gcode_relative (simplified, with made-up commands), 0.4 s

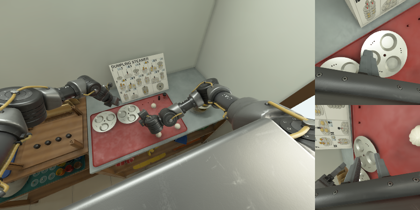R 505 -72 98, 73 16 -67, -61 -30 -73, 33. L 663 61 100, 24 -24 -94, -68 -73 1, 0. Base. Head -22 54. Camera 118 -27 746, 54 -22 -81, -37 -93 0

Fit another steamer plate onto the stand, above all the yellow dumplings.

T1 G91 G1 X5.7 Y40.9 Z-27.9 A5.5 B0.0 C-2.9 S32.6
T2 G91 G1 X17.0 Y-25.0 Z-42.7 A-1.3 B-1.9 C-1.4 S0.5
